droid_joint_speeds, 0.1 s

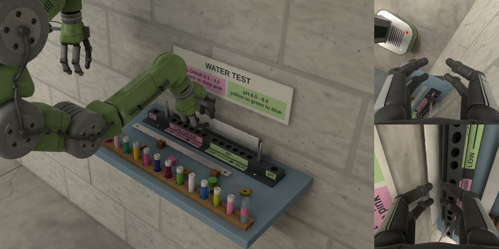R joints -6 -12 57 54 155 76 -15, 643 -156 77, 58 0 -82, -82 0 -58, 14, tips 18 -15 147, 18 15 146, -18 15 146, -18 -15 146. L joints 6 -11 75 49 118 151 -39, 509 240 156, 0 0 -100, 87 49 0, 34, tips 18 26 147, 18 -25 146, -18 -25 146, -18 25 147. Torso joints 787. Base. Camera -230 -861 770, 63 56 -54, 66 -75 1

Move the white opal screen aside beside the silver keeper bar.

[0.00, 0.18, -0.11, -0.13, 0.03, -0.08, 0.03, 0.89, 0.000, 0.000, 0.000, 0.000, 0.000, 0.000, 0.000, 0.000, 0.000, 0.000, 0.000, 0.000, 0.00, 0.00, 0.00, 0.00, 0.00, 0.00, 0.00, 0.73, 0.000, 0.000, 0.000, 0.000, 0.000, 0.000, 0.000, 0.000, 0.000, 0.000, 0.000, 0.000, 0.000, 0.000, 0.000, 0.00]
